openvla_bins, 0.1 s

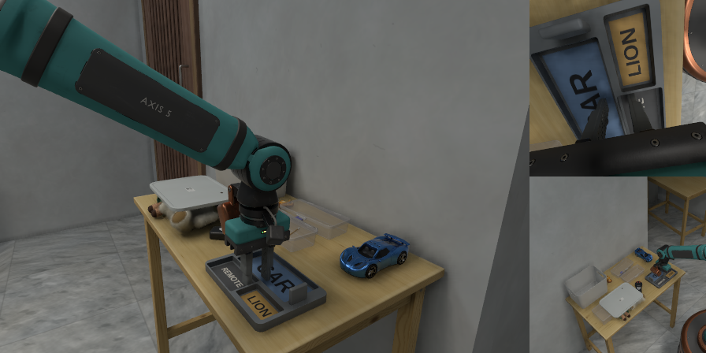R -15 188 612, -3 95 32, -84 15 -52, 30. Base. Camera 370, 1 -96 -28

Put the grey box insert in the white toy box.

128 128 128 128 128 128 0 128 128 128
